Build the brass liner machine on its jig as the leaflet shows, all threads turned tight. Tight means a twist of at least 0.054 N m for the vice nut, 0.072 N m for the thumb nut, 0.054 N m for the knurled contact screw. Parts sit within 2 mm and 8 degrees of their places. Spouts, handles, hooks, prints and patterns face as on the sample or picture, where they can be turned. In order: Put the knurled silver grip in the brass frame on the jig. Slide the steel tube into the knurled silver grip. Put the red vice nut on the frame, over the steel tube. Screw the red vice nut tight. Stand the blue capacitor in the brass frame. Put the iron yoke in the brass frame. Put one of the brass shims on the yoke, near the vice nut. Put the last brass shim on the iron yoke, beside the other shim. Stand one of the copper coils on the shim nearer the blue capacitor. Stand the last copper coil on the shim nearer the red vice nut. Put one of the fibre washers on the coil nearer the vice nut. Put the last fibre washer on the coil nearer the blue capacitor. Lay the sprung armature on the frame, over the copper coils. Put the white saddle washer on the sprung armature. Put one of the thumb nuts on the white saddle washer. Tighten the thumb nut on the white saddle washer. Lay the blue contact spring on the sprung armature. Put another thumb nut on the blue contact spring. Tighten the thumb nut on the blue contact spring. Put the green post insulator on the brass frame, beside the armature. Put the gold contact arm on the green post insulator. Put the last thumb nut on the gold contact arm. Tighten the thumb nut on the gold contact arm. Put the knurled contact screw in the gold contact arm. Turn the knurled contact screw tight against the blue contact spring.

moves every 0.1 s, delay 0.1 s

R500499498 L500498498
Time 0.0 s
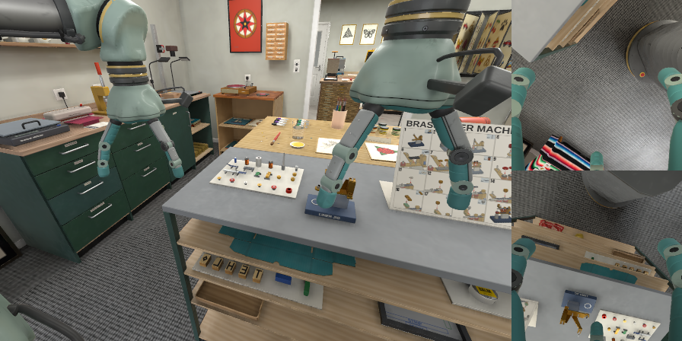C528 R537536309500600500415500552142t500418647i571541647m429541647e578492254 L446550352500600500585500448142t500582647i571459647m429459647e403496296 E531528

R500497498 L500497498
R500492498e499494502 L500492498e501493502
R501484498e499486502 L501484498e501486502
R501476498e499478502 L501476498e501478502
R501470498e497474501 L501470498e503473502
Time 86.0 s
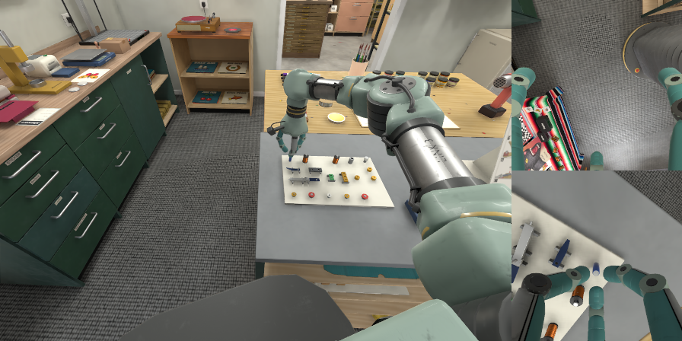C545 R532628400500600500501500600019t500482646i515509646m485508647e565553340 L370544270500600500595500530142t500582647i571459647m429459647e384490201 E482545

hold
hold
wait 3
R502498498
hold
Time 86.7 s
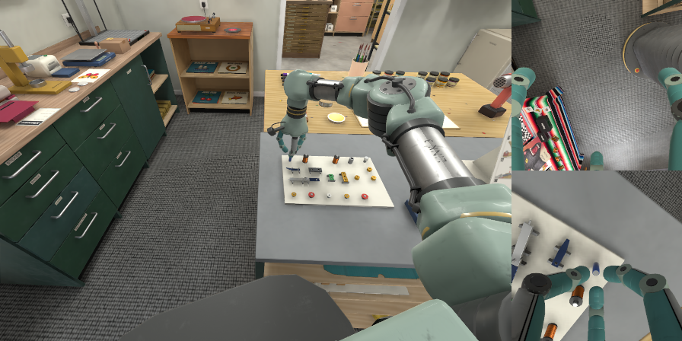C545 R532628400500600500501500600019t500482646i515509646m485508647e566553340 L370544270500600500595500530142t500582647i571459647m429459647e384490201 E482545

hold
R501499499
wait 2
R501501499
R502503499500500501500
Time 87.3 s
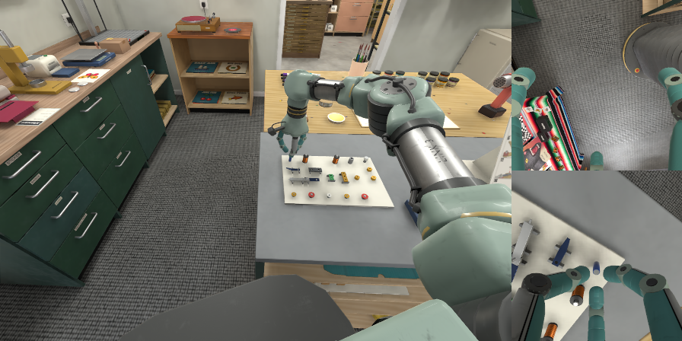C545 R532628400500600500501500600019t500482646i515509646m485508647e566553340 L370544270500600500595500530142t500582647i571459647m429459647e384490201 E482545

R503505499
R503506499
R502506499
R501506499
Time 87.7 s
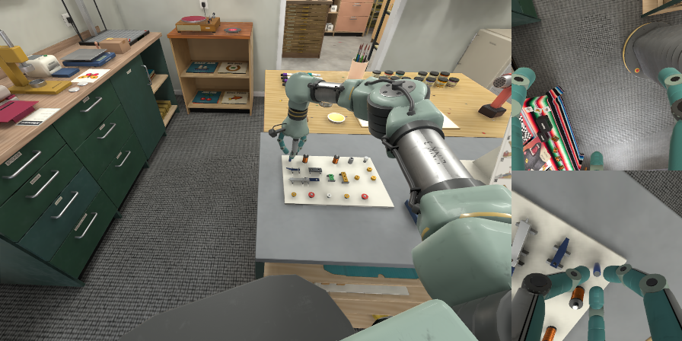C545 R533630401500600500501500600019t500482646i515509646m485508647e566554340 L370544270500600500595500530142t500582647i571459647m429459647e384490201 E482545

R500505499
R500506499
R500506499
R501505498
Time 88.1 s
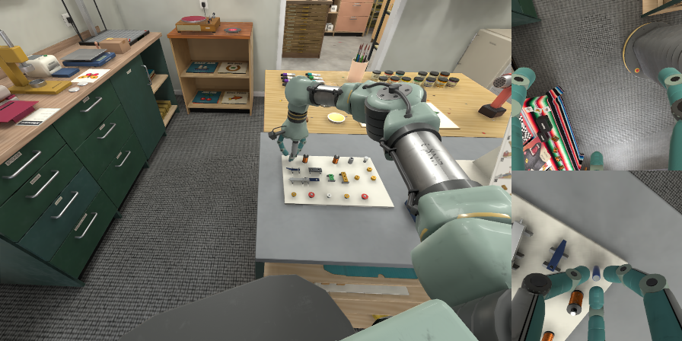C545 R533633401500600500501500600019t500482646i515509646m485508647e566555340 L370544270500600500595500530142t500582647i571459647m429459647e384490201 E482545

R501503498
hold
R501499499
hold
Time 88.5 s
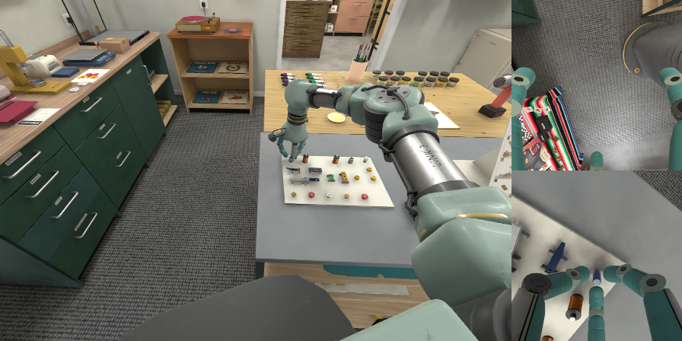C545 R533634401500600500501500600019t500482646i515509646m485508647e565557340 L370544270500600500595500530142t500582647i571459647m429459647e384490201 E482545

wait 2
Rm501500500
Rt500504500i496498500m504498500
hold
Rt500504500i496498500m504498500
Rt500504500i496498500m505498500
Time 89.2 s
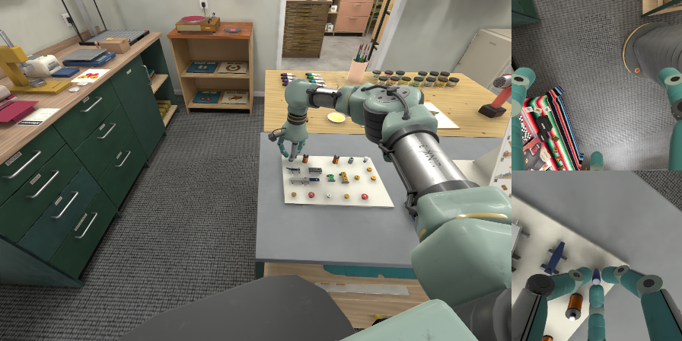C545 R533634401500600500501500600012t500486646i512507647m488507647e565557340 L370544270500600500595500530142t500582647i571459647m429459647e384490201 E482545

Rt500504500i496498500m505498500
Rt500504500i496497500m505497500
Rt500501499i497498498m503498498
Rt500504497i493496495m507496495
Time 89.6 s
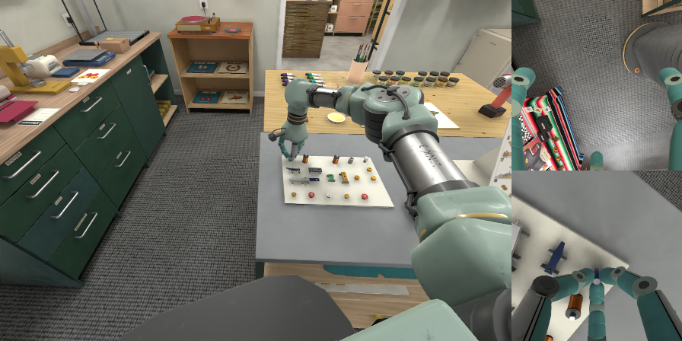C545 R533634401500600500501500600007t500488647i510506648m491506648e565557340 L370544270500600500595500530142t500582647i571459647m429459647e384490201 E482545

Rt500508495i489494493m511494492
hold
Rt500508496
hold
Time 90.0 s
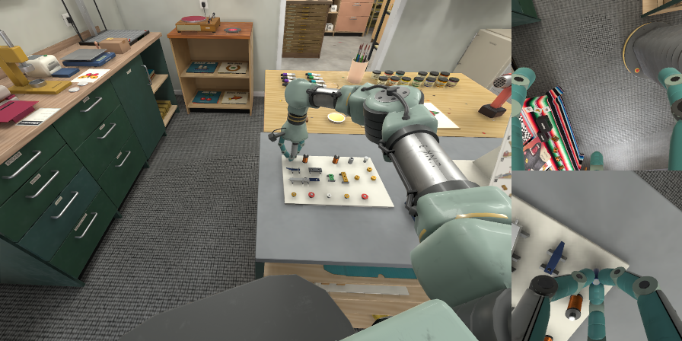C545 R533634401500600500501500600005t500489646i509505646m492505646e565557340 L370544270500600500595500530142t500582647i571459647m429459647e384490201 E482545

hold
R501487498
R503476497
R513466488501500500500e522474495
R526466477
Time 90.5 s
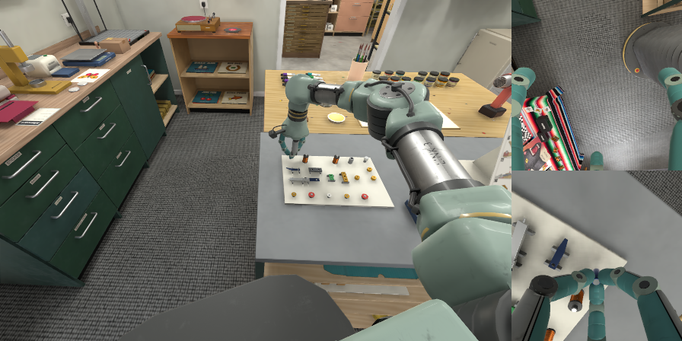C545 R534628400500600500501500600005t500489646i509505646m492505646e568552339 L370544270500600500595500530142t500582647i571459647m429459647e384490201 E482545

R539470466502501500500
R547477459502501500500
R550482456503501500500
R550485456
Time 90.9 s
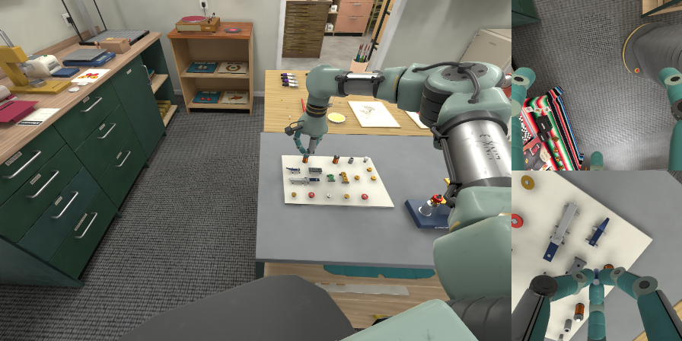C545 R546620389500600503502497600005t500489646i509505646m492505646e584545334 L370544270500600500595500530142t500582647i571459647m429459647e384490201 E482545

R549485457502500500500
R549485457502500500500
R549484456502500500500i491494494m509494495
R549484456502501500500
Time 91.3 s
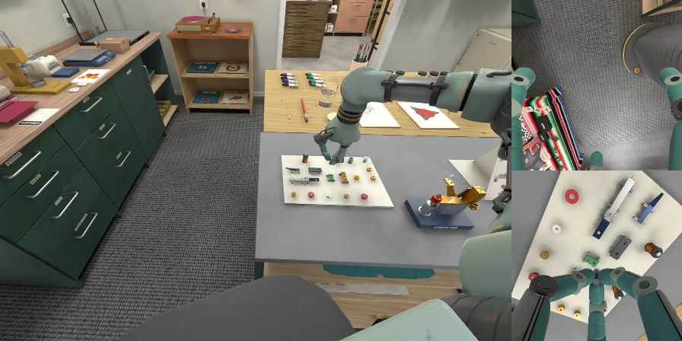C545 R563615375500600507502493600005t500489646i509505646m492505646e606542321 L370544271500600500595500530142t500582647i571459647m429459647e384490201 E482545

R550485456502501499500
R550485457502501499500
R552487459502500500500
R553488462503500500500
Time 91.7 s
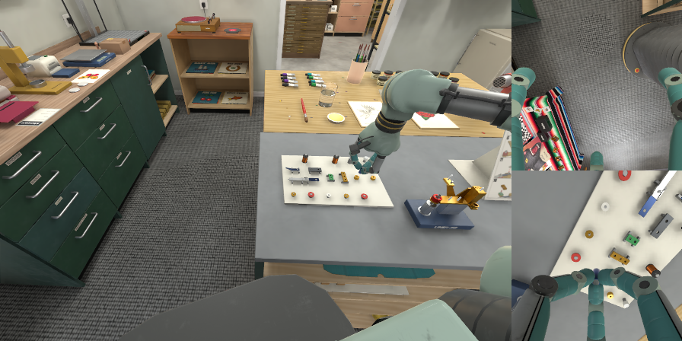C545 R580610360500600510503490599005t500489646i509505646m491504646e623545303 L370544271500600500595500530142t500582647i571459647m429459647e384490201 E482545

R556491466
R558492468502501499500
R559493470502501499500
R559493470503501500500e513536452
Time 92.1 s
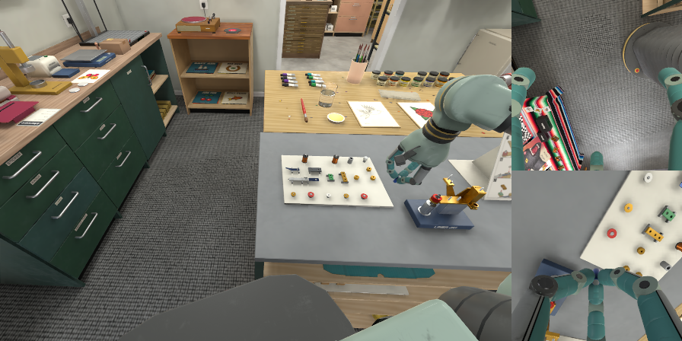C545 R602607347500599513503487599005t500489646i509505646m491504646e636558279 L370544271500600500595500530142t500582647i571459647m429459647e384490202 E482545

R559493470503501500500
R559493470503501500500t500508496i492494495m510496494
R559493469502500499500
R559493469502500499500e501523464
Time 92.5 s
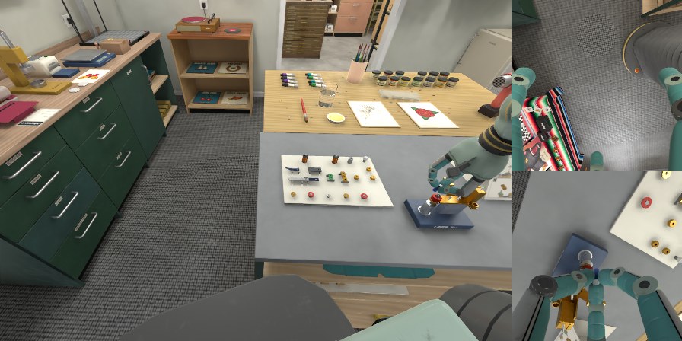C545 R620605338500599517504483598005t500489646i509505646m491504646e638568266 L370544271500600500595500530142t500582647i571459647m429459647e384490202 E482545

R559494470503500499500e499521469
R557496474503501499500e497521476
R547506488e496518490
R534517504
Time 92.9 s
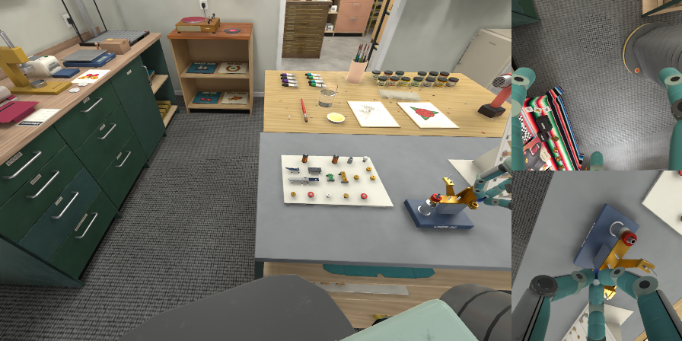C545 R640604329500598520504480598005t500489646i509505646m491505646e638576254 L370544271500600500595500530142t500582647i571459647m429459647e384490202 E482545

R519522514
R509518516
R503509510501500499500
hold
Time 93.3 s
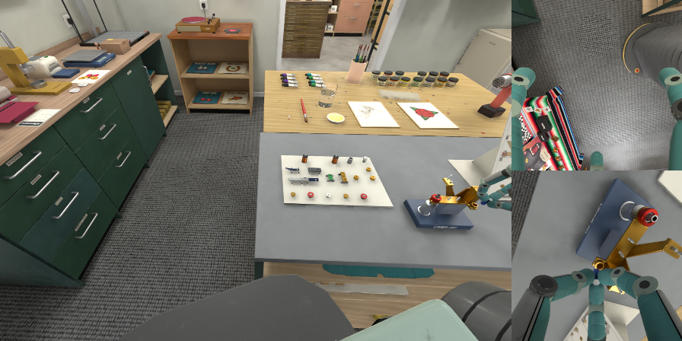C545 R647611333501598520504480598005t500489646i509505646m491505646e637580256 L370544271500600500595500530142t500582647i571459647m429459647e383490202 E482545

hold
hold
hold
hold
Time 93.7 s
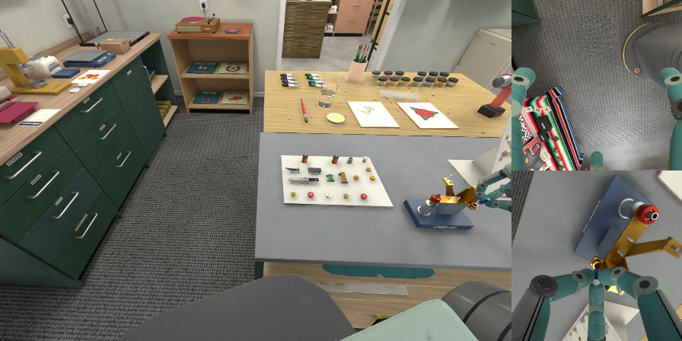C545 R647612333501598521504479598005t500489646i509505646m491505646e637581257 L370544271500600500595500530142t500582647i571459647m429459647e383490202 E482545

hold
R499499499
R498499499
hold
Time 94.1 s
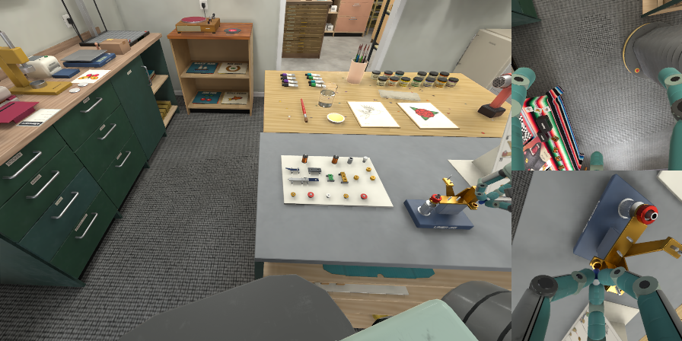C545 R647612333501598521504479598005t500489646i509505646m491505646e637581257 L370544271500600500595500530142t500582647i571459647m429459647e383490202 E482545

R498498499
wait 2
R500500500t500509496i492493495
R500502500
R500504501
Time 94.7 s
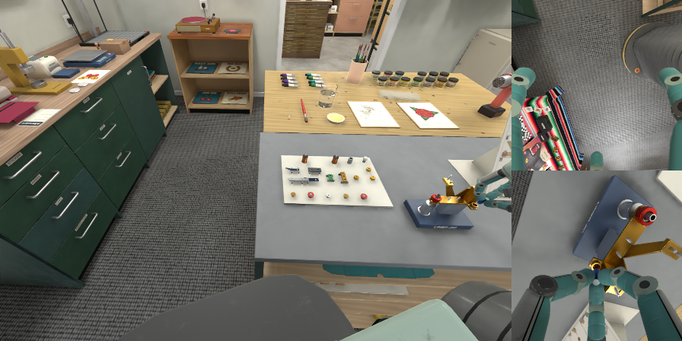C545 R647612334501598521504479598005t500489646i509505646m491505646e637581257 L370544271500600500595500530142t500582647i571459647m429459647e383490202 E482545

R500504501
R500505501500500500500e499504504
R500505501e498506504
R499506500
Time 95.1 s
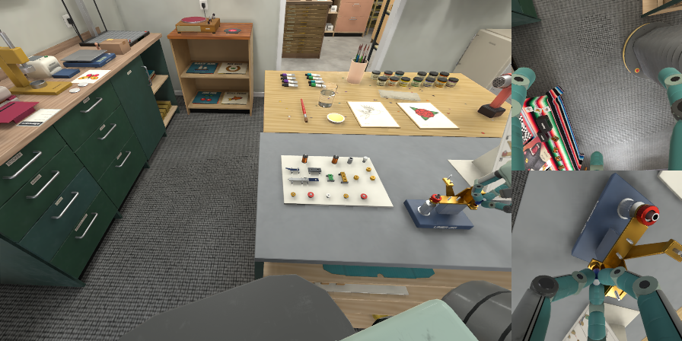C545 R647614334501598521504479598005t500489646i509505646m491505646e637581257 L370544271500600500595500530142t500582647i571459647m429459647e383490202 E482545

R499505500
R499504499
R500498499
hold
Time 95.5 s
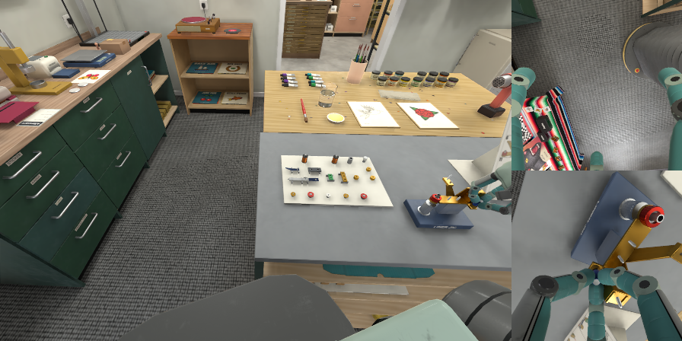C545 R647616335501598520504480598005t500489646i509505646m491504646e636583258 L370544271500600500595500530142t500582647i571459647m429459647e384490202 E482545

hold
R499498499
hold
hold
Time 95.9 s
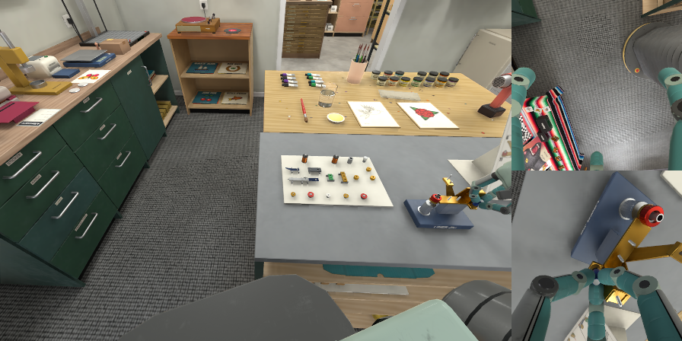C545 R647615335501598520504480598005t500489646i509505646m491504646e636583258 L370544271500600500595500530142t500582647i571459647m429459647e383490202 E482545

R499495499
R499493499
R499490500
R499491499
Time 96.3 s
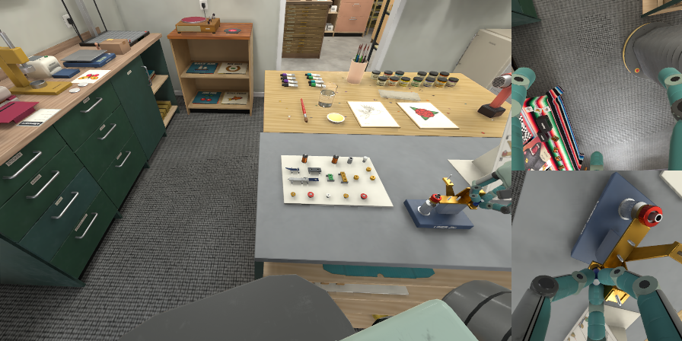C545 R647615335501598520504480598005t500489646i509505646m491504646e636582258 L370544271500600500595500530142t500582647i571459647m429459647e383490202 E482545

R500493499
hold
hold
hold
